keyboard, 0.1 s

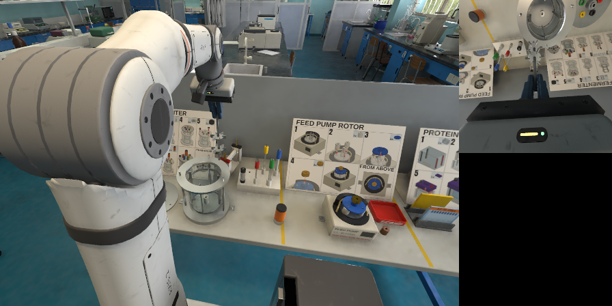R -37 301 596, 8 93 35, -98 1 21, 7. Base. Head -80 37. Camera 1458, 0 60 80, 100 0 0

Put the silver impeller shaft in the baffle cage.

> a12 f10 s10 x7
